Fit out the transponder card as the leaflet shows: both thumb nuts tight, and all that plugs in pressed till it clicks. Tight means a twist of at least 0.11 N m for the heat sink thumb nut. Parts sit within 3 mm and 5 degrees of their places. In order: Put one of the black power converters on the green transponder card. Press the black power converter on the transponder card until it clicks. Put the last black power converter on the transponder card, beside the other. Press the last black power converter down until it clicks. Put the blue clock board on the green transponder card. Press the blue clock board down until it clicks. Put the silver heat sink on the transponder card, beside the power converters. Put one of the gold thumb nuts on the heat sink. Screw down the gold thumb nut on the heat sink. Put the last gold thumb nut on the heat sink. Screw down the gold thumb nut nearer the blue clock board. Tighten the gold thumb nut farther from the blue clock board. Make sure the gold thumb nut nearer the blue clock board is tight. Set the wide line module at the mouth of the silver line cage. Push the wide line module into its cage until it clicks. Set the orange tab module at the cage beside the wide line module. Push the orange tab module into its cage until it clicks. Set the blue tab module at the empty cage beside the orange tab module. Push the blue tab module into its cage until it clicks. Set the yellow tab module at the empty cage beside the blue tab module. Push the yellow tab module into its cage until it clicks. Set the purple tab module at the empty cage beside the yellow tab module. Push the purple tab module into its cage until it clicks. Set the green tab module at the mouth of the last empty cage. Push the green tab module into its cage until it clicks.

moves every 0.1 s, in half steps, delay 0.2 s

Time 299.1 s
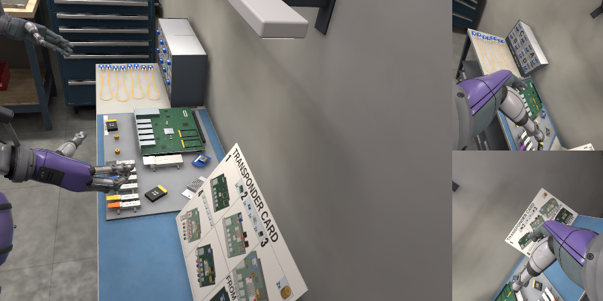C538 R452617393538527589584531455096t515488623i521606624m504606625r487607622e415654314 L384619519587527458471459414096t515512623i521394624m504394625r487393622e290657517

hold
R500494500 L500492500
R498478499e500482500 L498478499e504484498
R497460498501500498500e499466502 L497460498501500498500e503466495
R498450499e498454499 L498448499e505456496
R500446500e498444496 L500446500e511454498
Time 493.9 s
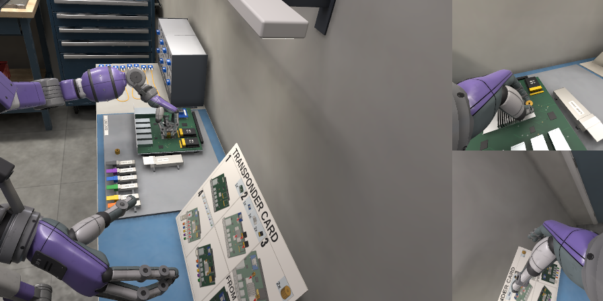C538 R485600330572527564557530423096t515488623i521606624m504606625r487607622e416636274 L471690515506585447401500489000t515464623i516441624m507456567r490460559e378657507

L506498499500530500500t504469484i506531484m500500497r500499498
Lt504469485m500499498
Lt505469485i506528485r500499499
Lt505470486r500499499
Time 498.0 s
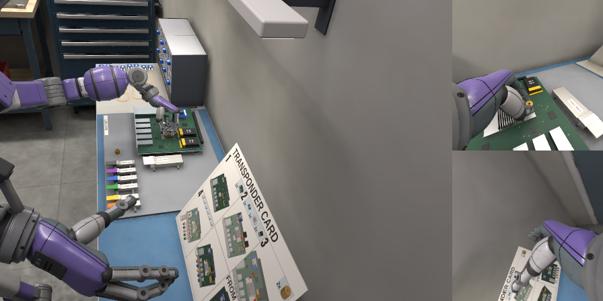C538 R485600330572527564557530423096t515488623i521606624m504606625r487607622e416636274 L471690515504585447400500493001t516465623i516442624m506456567r490459558e382656507

Lt502480492i504521491r500499499
Lt502480493i504519492m500499498
Lt502481493r500499499
Lt502484495i502516494
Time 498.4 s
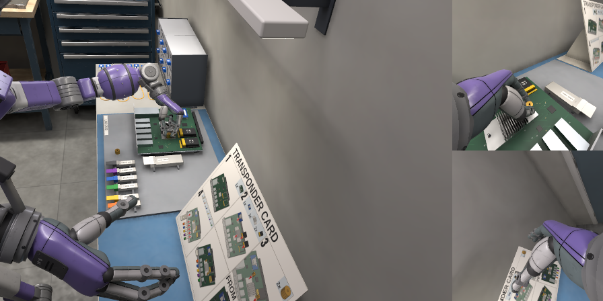C538 R485600330572527564557530423096t515488623i521606624m504606625r487607622e416636274 L471690515494585447401500512002t516466624i516442625m507456563r490458557e389654506

L500498497500498500500t501495499i497506498m500501501
Lt501501500i496500500r500501501
L500500500500496500500t502501500i499499500
L500502500500494500500t501502500i499498500
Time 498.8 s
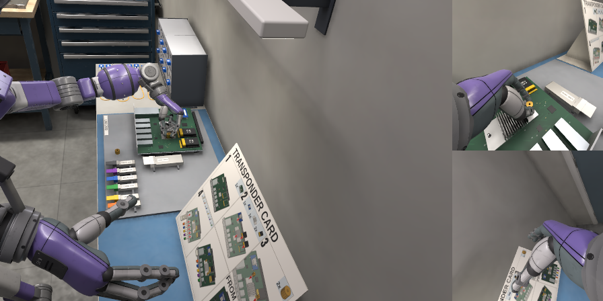C538 R485600330572527564557530423096t515488623i521606624m504606625r487607622e416636274 L471690515494585448401500511003t514466624i517441625m507456563r490457556e389654506

L497502500500480500500t501502499i499498499
L496500502500462500500t500503499i499497499
L494500501500454500500t501502500
L494500501500450500500m500500501r500500501
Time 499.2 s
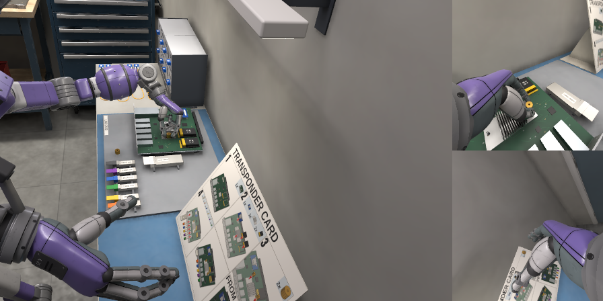C538 R485600330572527564557530423096t515488623i521606624m504606625r487607622e416636274 L471690515500585447400500500007t515469624i516439625m507456564r490458557e381656507

L496500499498448499500t500501501i500499501m500502503r500501504
L494500498498448499500i500499501m500501507r500501505
L495500497500450500500i500499501m500499505r500501506
L497498498500454500500m500500504r500500505
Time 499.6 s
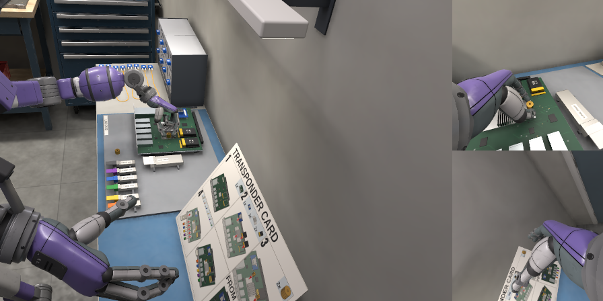C538 R485600330572527564557530424096t515488623i521606624m504606625r487607622e416636274 L471690515520585451407500463010t516471624i515436625m507457566r490459559e366655510

L500498497498470499500m500500502
Lm500500502r500500502e492492504
Lm500500502
Lm500500502
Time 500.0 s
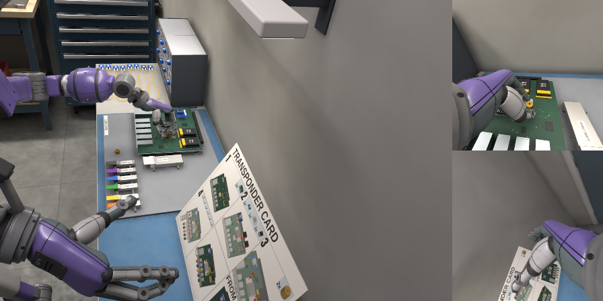C538 R485600330572527564557530423096t515488623i521606624m504606625r487607622e416636274 L471690515532585458420501440010t515472624i515435626m507457571r490459565e361653511

Lm500500502
hold
Lm499499502
hold
Lt500498500i500504500
Lt499495500i500506500
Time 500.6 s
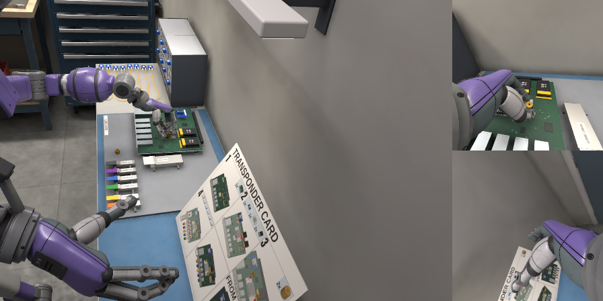C538 R485600330572527564557530423096t515488623i521606624m504606625r487607622e416636274 L471690515532585458420500440011t515472624i515435626m506457574r490460566e361652511

L498500499500502500500
Lt500496500
L499502502500504500500t501494498i502509497m500500499
Lt502480492i504523490m500500497r500500498
